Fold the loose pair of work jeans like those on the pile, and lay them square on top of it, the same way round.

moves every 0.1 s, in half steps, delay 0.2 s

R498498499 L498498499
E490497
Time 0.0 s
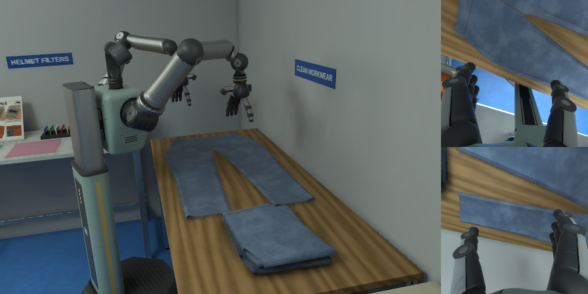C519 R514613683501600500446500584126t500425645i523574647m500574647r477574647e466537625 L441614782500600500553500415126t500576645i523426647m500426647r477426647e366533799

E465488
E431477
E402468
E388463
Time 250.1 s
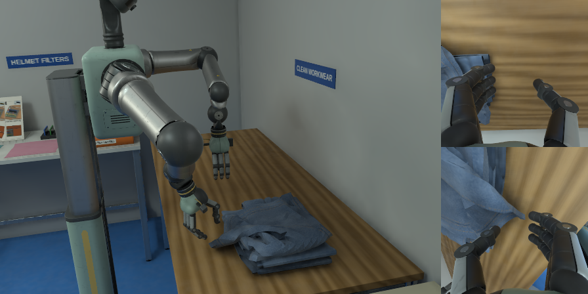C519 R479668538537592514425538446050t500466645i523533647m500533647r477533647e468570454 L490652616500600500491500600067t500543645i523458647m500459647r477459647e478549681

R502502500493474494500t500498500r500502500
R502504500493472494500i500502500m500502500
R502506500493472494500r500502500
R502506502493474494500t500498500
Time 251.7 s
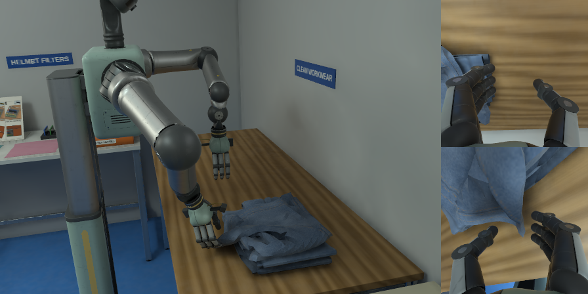C519 R484678540537590522480531407058t500461644i523537647m500537646r477537647e468572454 L490651616500600500491500600067t500543645i523458647m500459647r477459647e478549681

R503514507498494498500
R501508504
hold
hold
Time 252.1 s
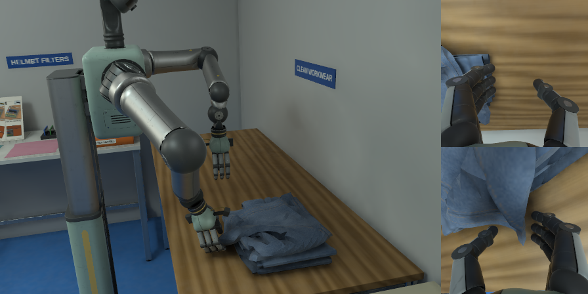C519 R486682541537590523486530406058t500461644i523537647m500537646r477537647e470574457 L490651616500600500491500600067t500543645i523458647m500459647r477459647e478549681

hold
Rt500502500i500499500m500499500r500499500
R498498500t500505500i500497500m500497500r500497500
Rt500503500
R496498499t500501500i500499500m500499500r500499500
R496500497t500507500i500496500m500496500r500496500
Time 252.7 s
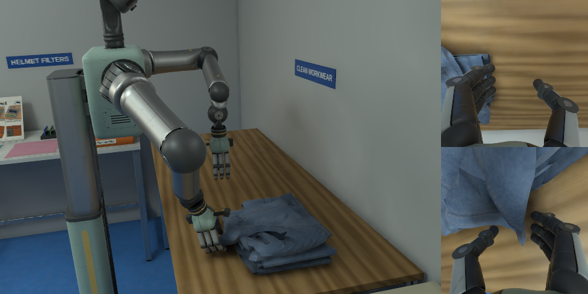C519 R486682541537590523486530406055t500463645i523536647m500536646r477536647e471575457 L490651616500600500491500600067t500543645i523458647m500459647r477459647e478549681

Rt500501500i500499500m500499500r500499500
Rt500504500i500495500m500495500r500495500
R498498500t500505500i500495500m500495500r500495500
Rt500508500i500492500m500492500r500492500
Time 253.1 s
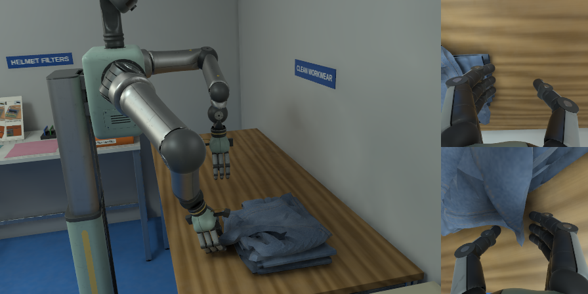C519 R486683540537590523486530406049t500466645i523533647m500534646r477534647e470574457 L490651616500600500491500600067t500543645i523458647m500459647r477459647e478549681

R498498500t500505500i500495500m500494500
R498498500t500506500i500493500m500494500r500493500
Rt500504500i500495500m500495500r500495500
R498500500t500507500i500492500m500493500r500493500
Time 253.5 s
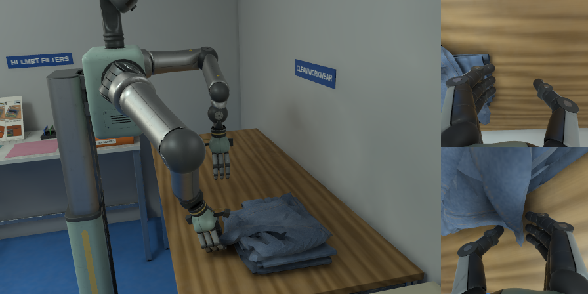C519 R486683540537590523486530406037t500472645i523527647m500526646r477527647e470574456 L490651616500600500491500600067t500543645i523458647m500459647r477459647e478549681

Rt500509500i500495500
Rt500511500i500493500m500493500r500493500
R496498499498500500500t500510500i500495500
Rt500505500i500495500m500495500r500495500
